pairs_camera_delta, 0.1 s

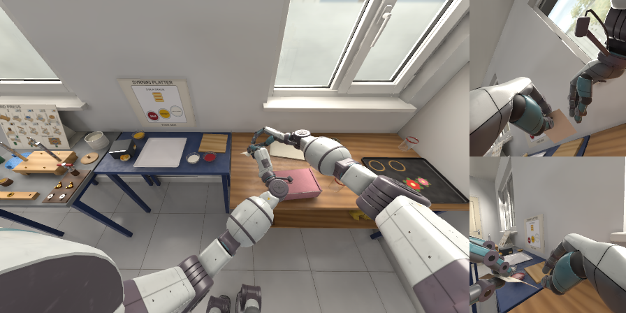R 121 -77 919, -74 49 46, -47 -87 17, 5, tips 21 45 153, 30 70 155, 6 71 155. L 96 -23 829, -36 -26 90, 21 91 35, 0, tips 22 -49 153, 30 -65 154, 6 -65 154. Base. Head 11 48. Camera 803, 0 -66 -75

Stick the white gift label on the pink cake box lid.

R: position x=-1 y=+0 z=+0 grip=+1 thumb thumb_x=+0 thumb_y=+0 thumb_z=+0 index index_x=+0 index_y=+0 index_z=+0 middle middle_x=+0 middle_y=+0 middle_z=+0 | L: position x=-1 y=+0 z=-1 rotation rx=+0.0 ry=+0.2 rz=+0.0 thumb thumb_x=+0 thumb_y=-5 thumb_z=-1 index index_x=+0 index_y=+3 index_z=-1 middle middle_x=+0 middle_y=+2 middle_z=-1 | base forward=-17 left=-16 turn_left=-6.6
